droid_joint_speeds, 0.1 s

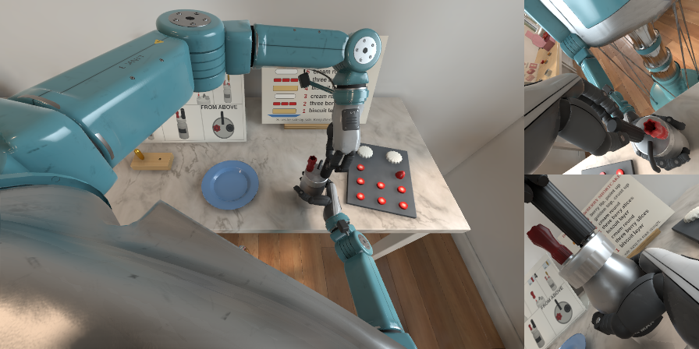R joints 11 -3 -29 60 129 -29 -42, 436 100 84, 2 100 -3, 100 -2 -1, 34, tips 16 20 122, 21 74 124, 4 64 123. L joints 86 16 -93 68 120 -85 -96, 436 47 226, 6 2 -100, 82 58 6, 17, tips 15 -28 124, 24 -60 126, 6 -60 125. Torso joints 454. Base. Head 30 57. Camera 88 35 638, 47 27 -84, 50 -87 0

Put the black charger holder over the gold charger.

[0.00, 0.02, -0.02, 0.03, -0.01, 0.02, 0.03, 0.81, 0.000, 0.000, 0.000, 0.000, 0.000, 0.000, 0.000, 0.000, 0.000, 0.26, -0.44, -0.49, -0.44, 0.19, -0.45, -1.27, 0.98, 0.000, 0.000, 0.000, 0.000, 0.000, 0.000, 0.000, 0.000, 0.000, -0.005, 0.000, 0.000, 0.00, 0.00, 0.00]
